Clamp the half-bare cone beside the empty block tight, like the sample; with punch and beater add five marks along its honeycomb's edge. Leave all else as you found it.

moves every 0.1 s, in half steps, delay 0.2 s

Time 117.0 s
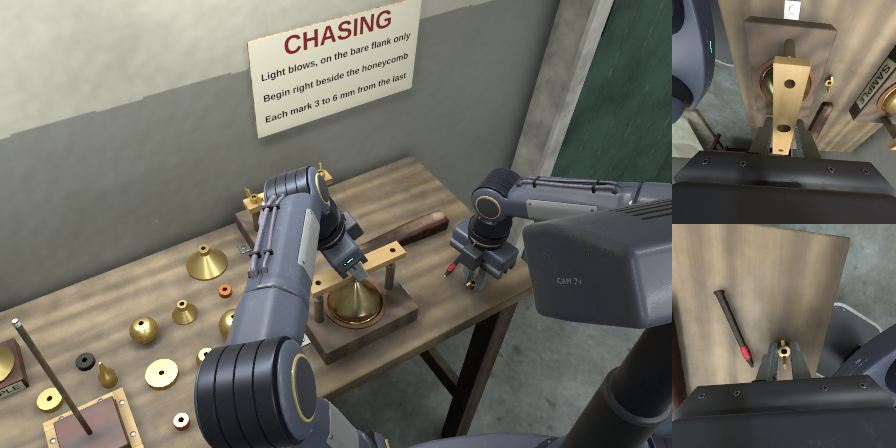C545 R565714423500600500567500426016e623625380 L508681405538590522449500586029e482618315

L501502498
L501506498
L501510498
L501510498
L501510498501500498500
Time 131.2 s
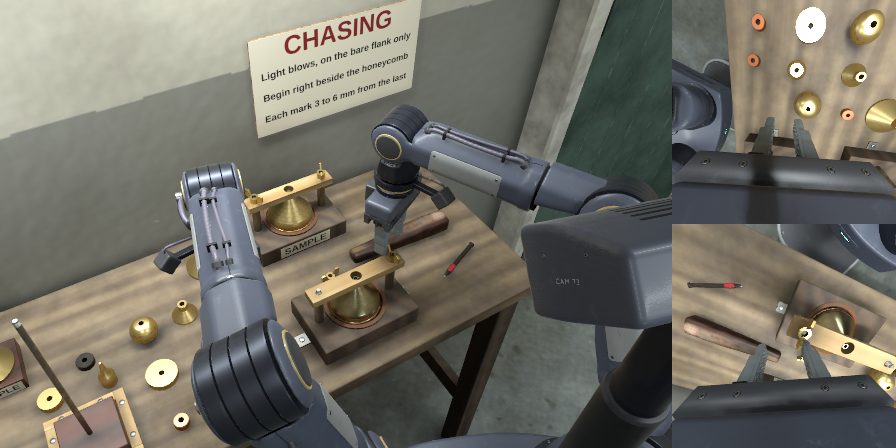C545 R523685424500600500448500414047e589627382 L462685387506599491449511585025e481618318

R533500488502478501500
R531500484500478500500
R522500476500478500500
R509498466500478500500
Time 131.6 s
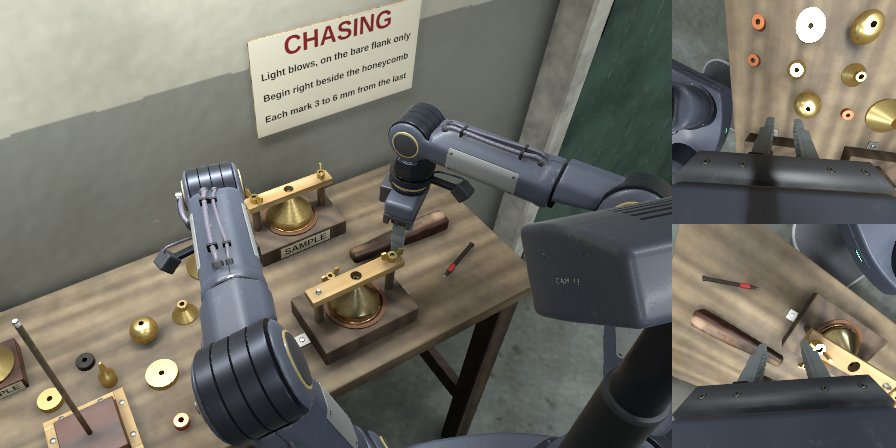C545 R529685425499600500463500407046e595626382 L462685387506599491449511585025e481618318

R492498462500476500500
R479498465500476500500
R470498476500478500500
R460500489498478499500
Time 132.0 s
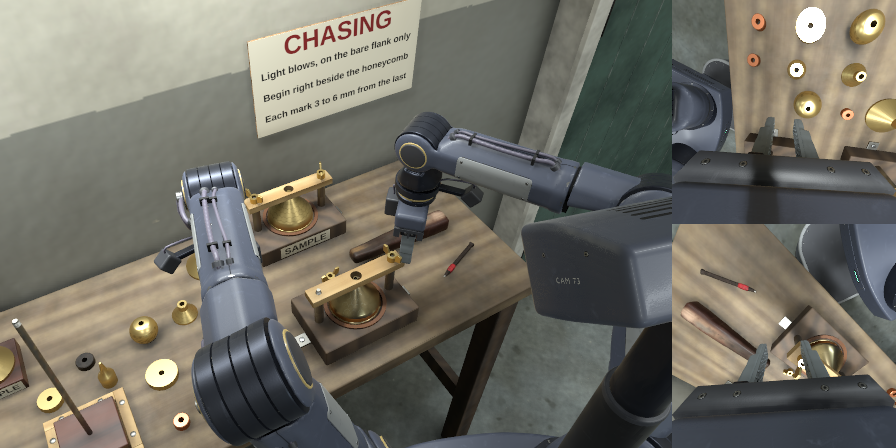C545 R530685419499600501479500402045e599624380 L462685387506599491449511585025e481618318

R458500502500478500500
R456500503499478502500
R487500494500478500500
R521500481502478501500
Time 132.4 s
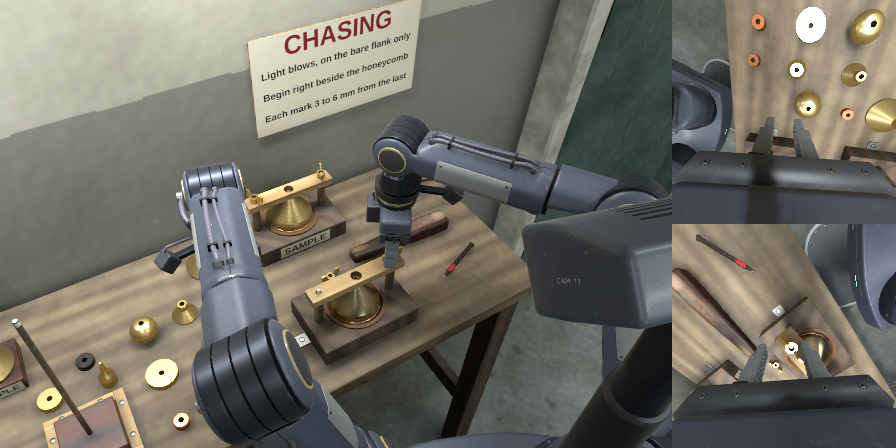C545 R521685417500600500496500400046e593626382 L462685387506599491449511585025e481618318

R528498481502486501500
R515498491
hold
R503498500500500500460
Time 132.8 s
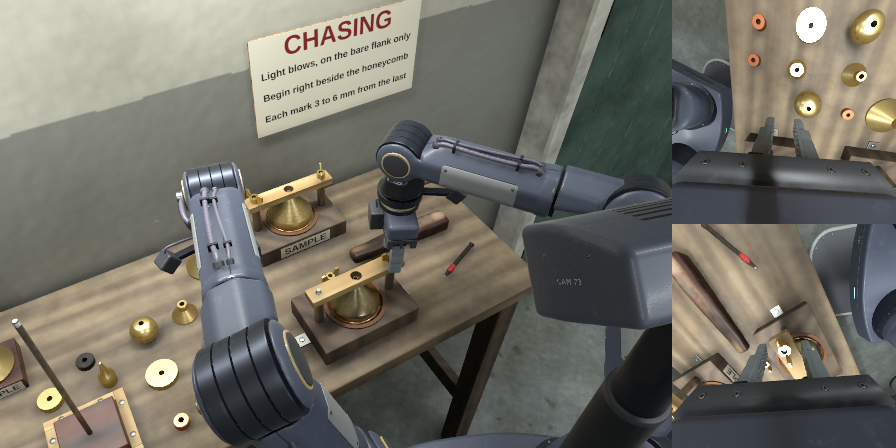C545 R524685415500600501509501400046e594625381 L462685387506599491449511585025e481618318

R504498498500500500460
R503498497500500500460
R501498498
hold
hold
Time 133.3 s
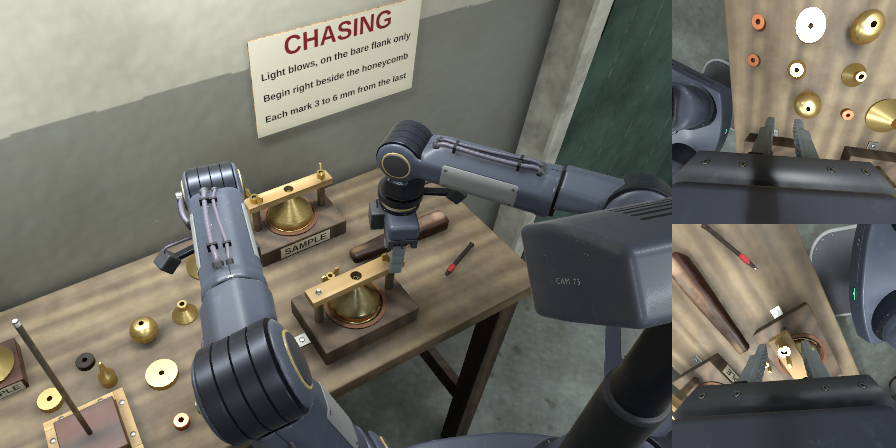C545 R524685415500600500509500400046e595625381 L462685387506599491449511585025e481618318

hold
hold
R501498498500500500460
hold
hold
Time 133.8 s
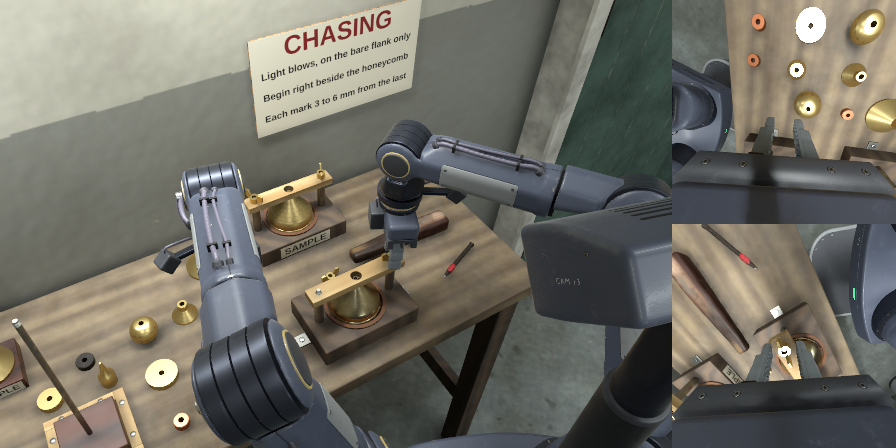C545 R524685415500600500509500400025e595625381 L462685387506599491449511585025e481618318

hold
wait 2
R501498498500546503500
R501498498499592502500
R503498500500606500500
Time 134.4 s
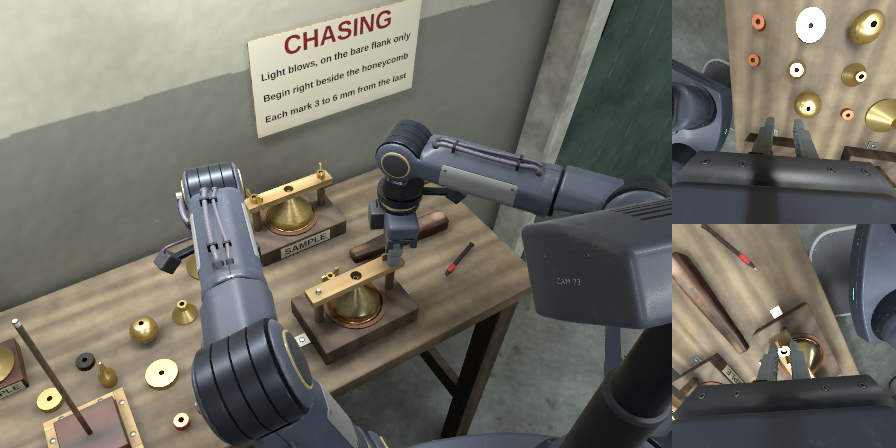C545 R524685415500600500505500400015e594625381 L462685387506599491449511585025e481618318

R503498500500608500500
R503498500500608500500
R503498500500608500500
R503498500500596500500
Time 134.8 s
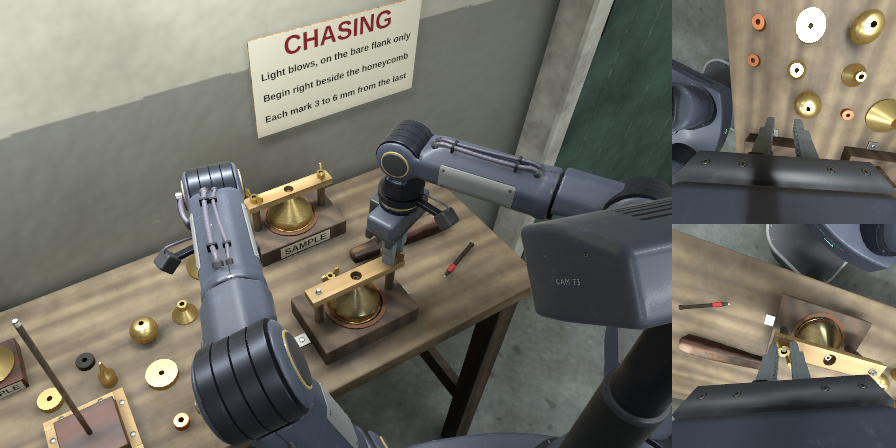C545 R524685415500600500432500427015e593623377 L462685387506599491449511585025e481618318

R503498500500584500500
R503498500500578500500
R503498500500576500500
R503498500500558500500
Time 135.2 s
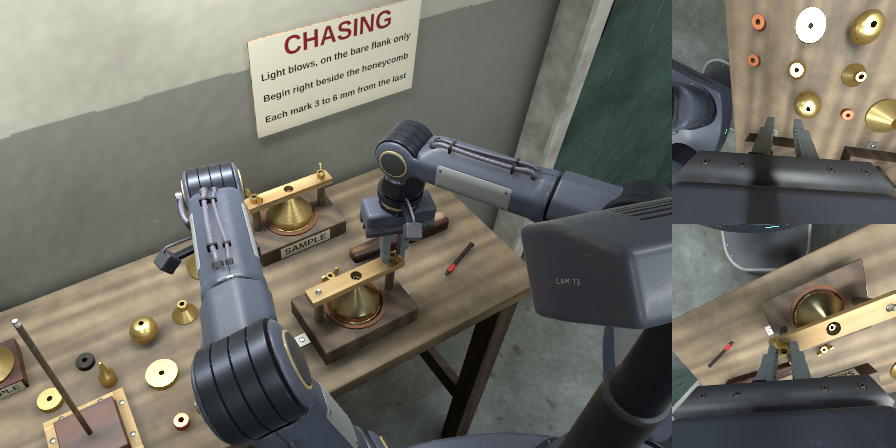C545 R523685415500600500401500485016e590622373 L462685387506599491449511585025e481618318

R503498500500542500500
R503498500500534500500
R503498500500532500500
R503498500500532500500
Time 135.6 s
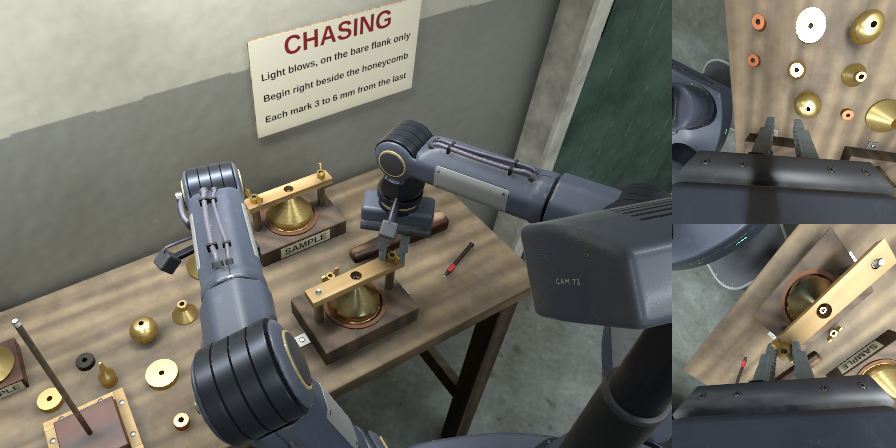C545 R523685415500600500402500519021e589621371 L462685387506599491449511585025e481618318

R503498500500534500500
R503498500502534501500
R501498498500496500500
hold
